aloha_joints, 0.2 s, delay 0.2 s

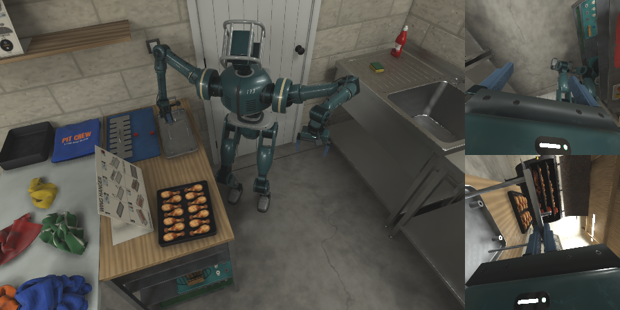R joints 23 121 -94 122 46 75 102, 250 -384 1003, 76 65 1, -1 0 100, 7. L joints -1 111 15 110 115 -95 24, 351 410 1099, 0 0 -100, 0 -100 0, 110. Torso joints 379. Base. Camera 1244 399 1998, -63 -26 -73, -33 94 -6
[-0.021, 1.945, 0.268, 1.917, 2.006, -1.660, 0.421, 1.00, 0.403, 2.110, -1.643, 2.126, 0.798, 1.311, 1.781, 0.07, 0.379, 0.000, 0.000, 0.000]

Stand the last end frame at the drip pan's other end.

[-0.020, 1.944, 0.267, 1.917, 2.006, -1.660, 0.421, 1.00, 0.428, 2.033, -1.524, 2.163, 0.866, 1.147, 1.782, 0.00, 0.379, 0.000, 0.000, 0.000]
